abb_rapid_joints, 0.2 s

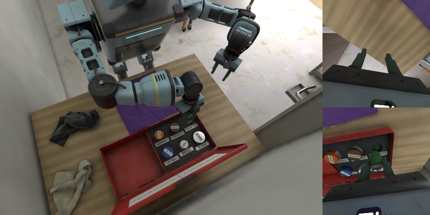R joints 119 5 -90 82 -103 85 -107, 549 50 946, 26 3 -96, -9 100 1, 33. L joints 89 62 -47 124 91 -104 -8, 421 288 978, 5 -13 -99, -91 -42 1, 55. Torso joints 403. Base. Camera 770 -243 1690, -38 24 -89, 44 90 5
T_ROB_R: MoveAbsJ [118.8,4.8,-90.3,82.0,-102.6,85.0,-107.0], vmax, fine, tool0;
T_ROB_R: g_MoveTo 32.9;
T_ROB_L: MoveAbsJ [89.1,62.4,-47.1,123.9,90.7,-103.6,-8.0], vmax, fine, tool0;
T_ROB_L: g_MoveTo 55.0;
Set_torso [403.1];
Set_base [0.0,0.0,0.0];

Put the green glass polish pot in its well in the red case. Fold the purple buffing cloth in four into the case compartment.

T_ROB_R: MoveAbsJ [117.6,3.6,-91.2,80.9,-103.6,83.8,-106.6], vmax, fine, tool0;
T_ROB_R: g_MoveTo 0.4;
T_ROB_L: MoveAbsJ [89.1,62.7,-47.0,124.0,90.8,-103.7,-8.0], vmax, fine, tool0;
Set_base [0.1,0.0,0.0];
